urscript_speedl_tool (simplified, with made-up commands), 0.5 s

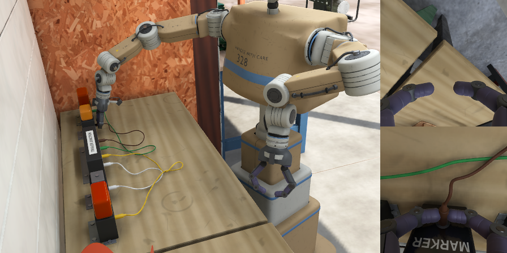R -460 802 1532, -28 96 -2, 30 7 -95, 6, tips 0 -12 129, 0 11 130. L 180 713 879, -14 95 -27, 88 0 -47, 24, tips 0 21 130, 0 -20 130. Base. Camera 1631, -3 48 88, 100 6 0

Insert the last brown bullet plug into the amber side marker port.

right: speedl(in_tool([-0.003, 0.001, 0.000, 0.00, 0.00, 0.00]), a=5)
right: rq_move(225)
right: set_thumb([0.000, -0.035, 0.017])
right: set_index([0.000, 0.050, 0.031])
left: speedl(in_tool([0.001, 0.001, 0.000, 0.00, 0.00, 0.00]), a=5)
left: rq_move(207)
left: set_thumb([0.000, 0.000, 0.000])
left: set_index([0.000, 0.000, 0.000])
set_base([0.000, 0.000, 0.000])
